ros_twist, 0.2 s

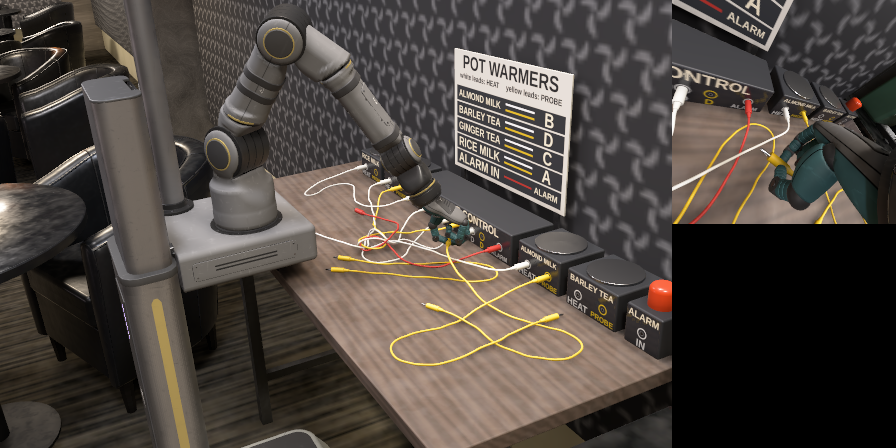R 411 -222 896, 0 15 -99, 71 -70 -11, 0, tips 14 30 90, 16 46 92, 6 38 53. Base. Camera -272 -1313 1513, 34 85 -40, 91 -40 -7

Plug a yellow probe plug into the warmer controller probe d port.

twist: {linear: {x: 0.055, y: 0.122, z: -0.012}, angular: {x: 0.10, y: 0.06, z: -1.08}}
gripper: {position: 0.000}
thumb: {thumb_x: 0.000, thumb_y: 0.000, thumb_z: 0.000}
index: {index_x: 0.000, index_y: 0.000, index_z: 0.000}
middle: {middle_x: 0.000, middle_y: 0.000, middle_z: 0.000}
cmd_vel: {linear: {x: 0.000, y: 0.000}, angular: {z: 0.00}}
